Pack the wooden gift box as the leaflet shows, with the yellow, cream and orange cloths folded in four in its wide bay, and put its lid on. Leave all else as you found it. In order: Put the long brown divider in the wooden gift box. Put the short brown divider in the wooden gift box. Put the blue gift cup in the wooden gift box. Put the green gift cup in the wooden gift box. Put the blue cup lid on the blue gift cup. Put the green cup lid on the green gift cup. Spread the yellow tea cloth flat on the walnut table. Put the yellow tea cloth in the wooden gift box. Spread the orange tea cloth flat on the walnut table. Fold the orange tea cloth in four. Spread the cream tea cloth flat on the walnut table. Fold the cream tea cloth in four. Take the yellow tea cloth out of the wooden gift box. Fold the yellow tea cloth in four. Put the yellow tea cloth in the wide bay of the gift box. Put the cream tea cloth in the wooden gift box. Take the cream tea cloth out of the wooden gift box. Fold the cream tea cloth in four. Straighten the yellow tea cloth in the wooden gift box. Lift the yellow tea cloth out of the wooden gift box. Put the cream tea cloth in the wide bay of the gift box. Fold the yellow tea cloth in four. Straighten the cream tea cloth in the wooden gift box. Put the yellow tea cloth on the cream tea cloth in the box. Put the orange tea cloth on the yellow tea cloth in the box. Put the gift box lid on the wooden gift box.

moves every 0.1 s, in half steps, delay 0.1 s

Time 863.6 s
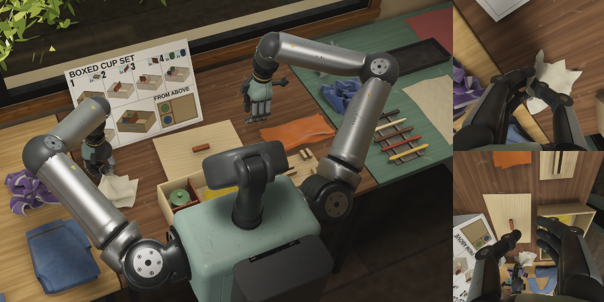C551 R537826552487599494543500410024t500478645i523520646m500520646r477520647e610745517 L420872525499600500600501493000t500510645i523502645m500493648r477502645e409768457

hold
R500498497t500498500i500502500m500502500r500502500
R494500495499500502500t500495500i500506500m500505500r500505500 L501494496
R485504493499500504500t500495500i500505500 L501488496
R476506491497500508500 L504482495
R472508491495500509500 L505478494
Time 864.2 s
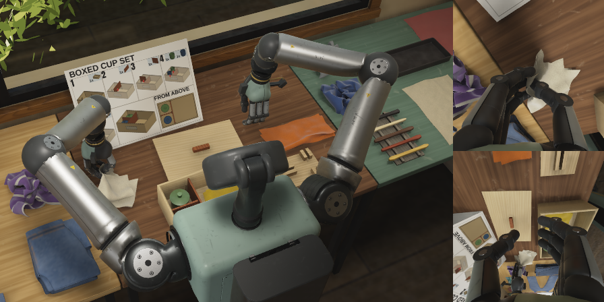C551 R533827551484598493543500410033t500474645i523525646m500524646r477525647e610746518 L420869524498600500600502493000t500510645i523502645m500493648r477502645e409766456

R461512487494500511500 L505472494
R456514485494500513500 L505468491
R451516484493498515500 L505464491
R451514484493498515500 L505466491
R451514484493500515500 L506466492
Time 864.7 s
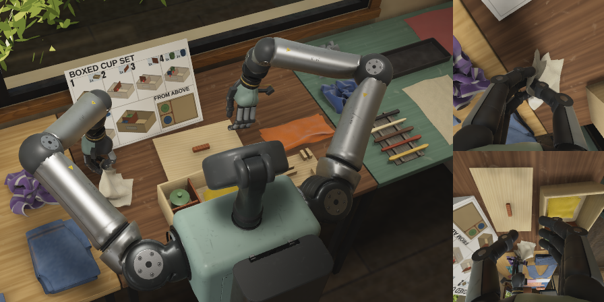C551 R521831548473595487543500410034t500473645i523525646m500525646r477525647e608752523 L422861523498600500600502493000t500510645i523502645m500493648r477502645e409762453

R453514486493500515500 L506466492
R453514486493500515500 L506464492
R451514484493500515500e489520514 L505464491
R453516486493500515500e488520516 L505466491e508480493
R453518486493500515500 L505466491500498500500e509478495
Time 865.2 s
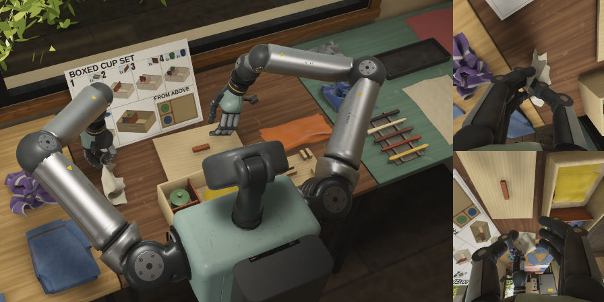C551 R507835544461590480544499410034t500473645i523525646m500525646r477525647e605758527 L423852521498600500600502493000t500510645i523502645m500493648r477502645e410756450

R453518488493500515500 L506466492500496500500
R453522488494500513500 L505468491498496499500
R454522487494500513500 L505466491498494499500
R456522488494500513500 L505468491500494500500
R456522488494500513500 L503468490500494500500
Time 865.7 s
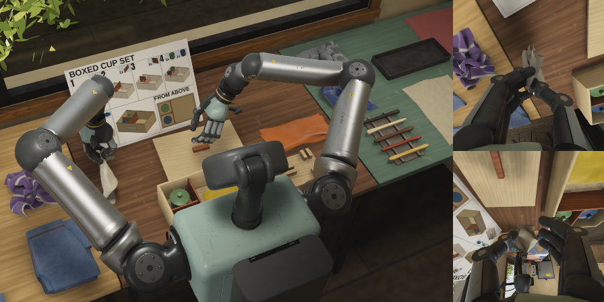C551 R495841542451584476544499410034t500473645i523525646m500525646r477525647e602764531 L424844519499600500600501498000t500510645i523502645m500493648r477503645e411753448

R454522487494500513500 L503466490501494498500
R454522487494500513500 L505466491501494498500
R456522488494500513500 L505468491498494499500
R459520491496500512500e476524511 L505470491498494499500
R465518490495500509500 L503474492500494500500e511482496
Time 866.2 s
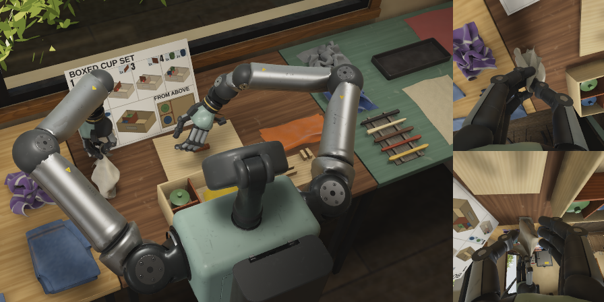C551 R481848539441575471544500410034t500473645i523525646m500525646r477525647e595773535 L425835517500600500600500504000t500510645i523502645m500493648r477503645e411748444

R472514491495500509500 L502478494500496500500e514478496
R476510491497500508500 L504482495500498500500e511484499
R484508495498502506500 L504486495500498500500e508490499
R490504497 L501490496
R495502496
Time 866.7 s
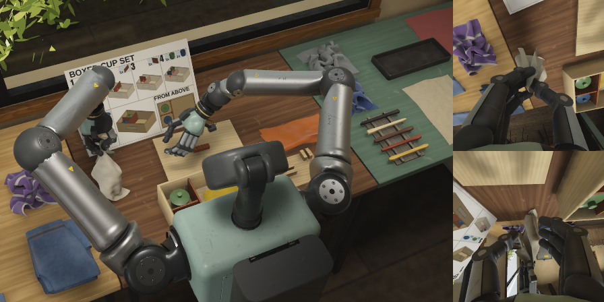C551 R475851537437571469544500410034t500473645i523525646m500525646r477525647e592777537 L425830516500600500600500507000t500510645i523502645m500493648r477503645e413744443

hold
hold
hold
hold
hold
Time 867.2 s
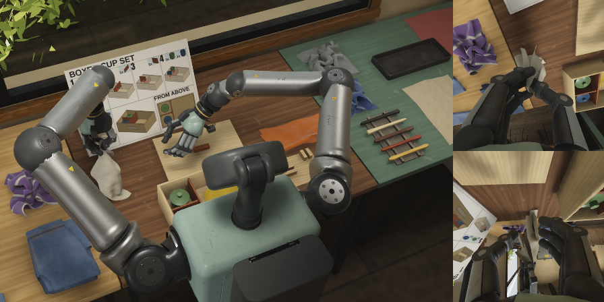C551 R475851537437571469544500410034t500473645i523525646m500525646r477525647e592778537 L425830516500600500600500507000t500510645i523502645m500493648r477503645e413744443

R503498500 L504500498
hold
L501498498
hold
hold
